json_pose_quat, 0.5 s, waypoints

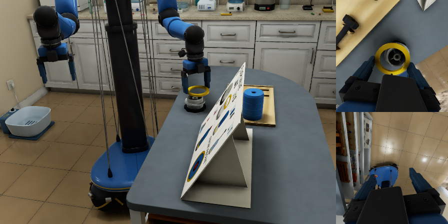R 542 -246 214, 0 0 -100, 0 -100 0, 94. L 480 286 87, 5 2 -100, 29 -96 -1, 93. Base. Camera 1753 8 669, -88 10 -47, 14 99 -5
{"right": {"position": [0.542, -0.246, 0.214], "rotation": [0.000, 1.000, 0.000, 0.000], "gripper": 0.094}, "left": {"position": [0.480, 0.286, 0.087], "rotation": [0.008, -0.989, -0.149, -0.025], "gripper": 0.093}, "base": [0.000, 0.000, 0.000]}

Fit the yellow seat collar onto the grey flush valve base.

{"right": {"position": [0.542, -0.245, 0.214]}, "left": {"position": [0.480, 0.266, 0.082], "rotation": [0.007, -0.990, -0.142, -0.027], "gripper": 0.054}}
